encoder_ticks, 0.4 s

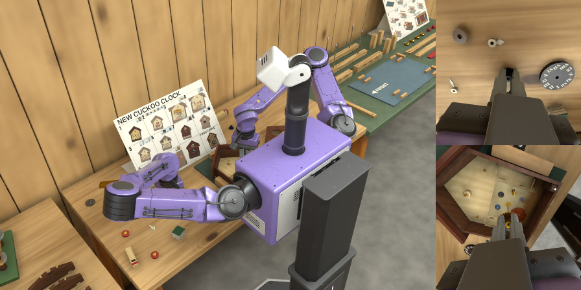R joints 120 33 70 131 83 85 -54, 324 -56 955, 0 0 -100, -87 -50 0, 11. L joints 131 61 35 129 -65 -76 68, 389 250 868, 0 0 -100, -21 -98 0, 11. Torso joints 722. Base. Camera -563 742 2031, 61 -46 -64, -63 -77 -5
3412,2418,2845,3534,2990,3020,1434,11,3533,2741,2443,3516,1307,1184,2817,11,722,0,0,2048

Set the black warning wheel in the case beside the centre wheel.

3361,2397,2795,3534,2928,2964,1482,0,3572,2681,2546,3481,1469,1095,2657,0,722,0,0,2048
